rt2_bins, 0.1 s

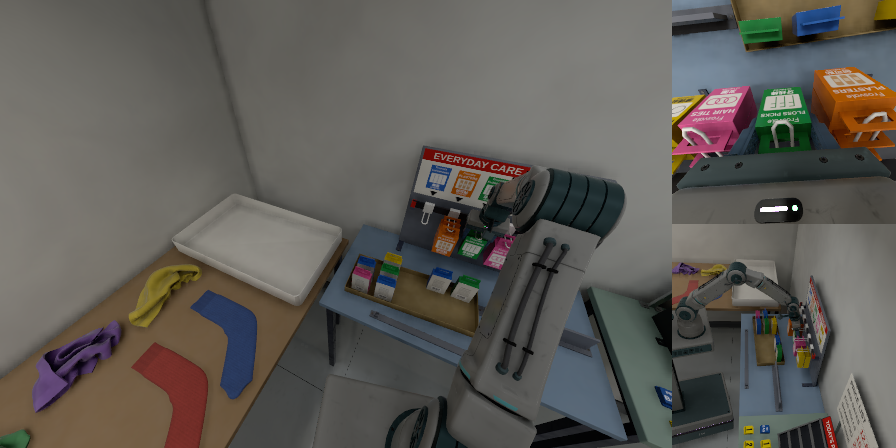R 670 -203 212, 23 -5 -97, 24 97 0, 65. Base. Camera 6 166 816, 72 14 -68, 20 -98 0

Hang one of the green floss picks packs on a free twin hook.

0 135 126 127 128 128 128 114 128 128 128
